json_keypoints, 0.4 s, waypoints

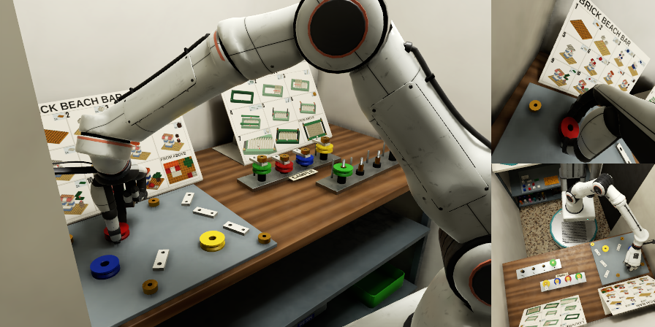R 621 408 854, 1 1 -100, 98 -18 1, 46, tips 22 32 177, 34 100 178, 8 99 178, -14 57 86, -30 57 78. Base. Camera -155 471 1330, 81 -41 -41, -45 -89 -1
{"arm": {"points": [619.7, 407.0, 974.3, 588.3, 413.7, 854.1, 652.9, 401.6, 854.5], "thumb": [21.8, 32.3, 176.6], "index": [33.6, 100.1, 178.0], "middle": [8.5, 98.6, 178.2], "ring": [-13.6, 57.5, 86.2], "little": [-29.8, 56.5, 77.8]}, "base": [0.0, 0.0, 0.000]}

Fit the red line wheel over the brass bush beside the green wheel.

{"arm": {"points": [619.8, 403.9, 996.0, 595.5, 409.3, 875.8, 645.6, 399.9, 876.1], "thumb": [22.4, 45.2, 174.2], "index": [33.1, 95.1, 177.0], "middle": [9.2, 91.6, 175.9], "ring": [-14.7, 59.1, 80.4], "little": [-29.8, 58.3, 73.2]}, "base": [-0.1, -0.2, 0.000]}
